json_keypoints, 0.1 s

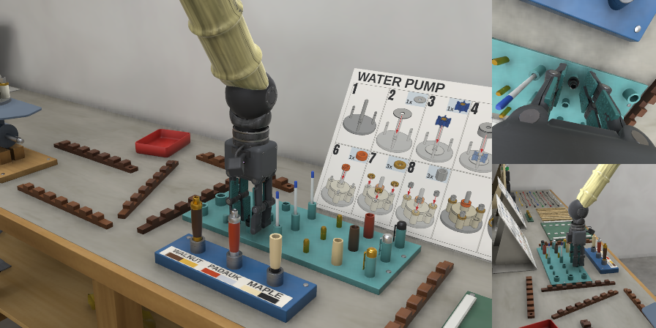R 813 -174 42, 0 0 -100, -18 98 0, 34. Base. Camera 185 -852 509, 63 69 -37, 74 -67 0
{"arm": {"points": [813.0, -174.1, 162.5, 817.3, -200.2, 42.4, 807.9, -147.4, 42.6]}, "base": [0.0, 0.0, 0.000]}

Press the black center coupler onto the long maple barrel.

{"arm": {"points": [813.0, -174.3, 162.9, 814.4, -183.9, 42.8, 810.9, -164.2, 42.9]}}
